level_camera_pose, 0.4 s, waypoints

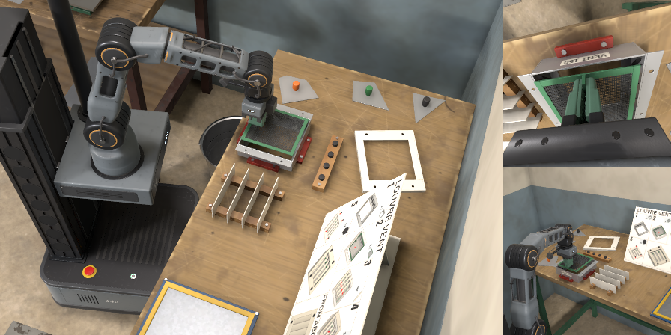R 26 1308 1083, 0 100 0, 37 0 93, 3. Base. Camera 1386, 1 82 58, 100 -1 0
R506827521500600500537500593003 B500500500

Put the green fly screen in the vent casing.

R507829521501600500536500593000
